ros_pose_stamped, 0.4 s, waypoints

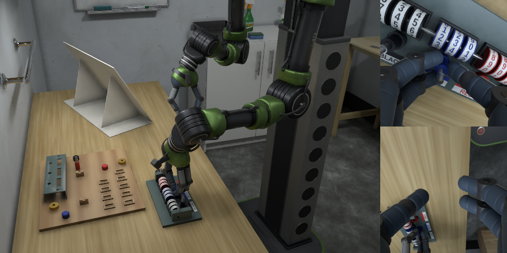R 361 -1 150, 2 20 -98, -99 11 0, 31, tips 0 -24 146, 12 23 147, -12 24 147. L 492 243 38, 0 4 -100, 30 -95 -4, 3, tips 0 11 145, 12 -9 146, -12 -8 147. Base. Camera 811 1077 710, -35 -81 -47, -92 39 1
right_pose: {position: {x: 0.3613, y: -0.0006, z: 0.1503}, orientation: {x: -0.663, y: 0.742, z: 0.067, w: 0.076}}
right_gripper: {position: 0.0311}
right_thumb: {thumb_x: 0.0000, thumb_y: -0.0245, thumb_z: 0.1458}
right_index: {index_x: 0.0115, index_y: 0.0234, index_z: 0.1467}
right_middle: {middle_x: -0.0115, middle_y: 0.0239, middle_z: 0.1468}
left_pose: {position: {x: 0.4916, y: 0.2433, z: 0.0376}, orientation: {x: -0.988, y: -0.150, z: -0.003, w: 0.019}}
left_gripper: {position: 0.0027}
left_thumb: {thumb_x: 0.0000, thumb_y: 0.0113, thumb_z: 0.1452}
left_index: {index_x: 0.0115, index_y: -0.0093, index_z: 0.1461}
left_middle: {middle_x: -0.0115, middle_y: -0.0077, middle_z: 0.1465}
base: {forward: 0.0000, left: 0.0000, turn_left: 0.000}

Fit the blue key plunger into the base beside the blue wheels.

right_pose: {position: {x: 0.3616, y: -0.0006, z: 0.1502}, orientation: {x: -0.663, y: 0.742, z: 0.067, w: 0.075}}
right_gripper: {position: 0.0308}
right_thumb: {thumb_x: 0.0000, thumb_y: -0.0249, thumb_z: 0.1461}
right_index: {index_x: 0.0115, index_y: 0.0228, index_z: 0.1465}
right_middle: {middle_x: -0.0115, middle_y: 0.0244, middle_z: 0.1461}
left_pose: {position: {x: 0.4916, y: 0.2440, z: 0.0369}, orientation: {x: -0.988, y: -0.150, z: -0.004, w: 0.019}}
left_gripper: {position: 0.0083}
left_thumb: {thumb_x: 0.0000, thumb_y: 0.0146, thumb_z: 0.1452}
left_index: {index_x: 0.0115, index_y: -0.0129, index_z: 0.1462}
left_middle: {middle_x: -0.0115, middle_y: -0.0111, middle_z: 0.1469}
base: {forward: 0.0000, left: -0.0001, turn_left: 0.000}
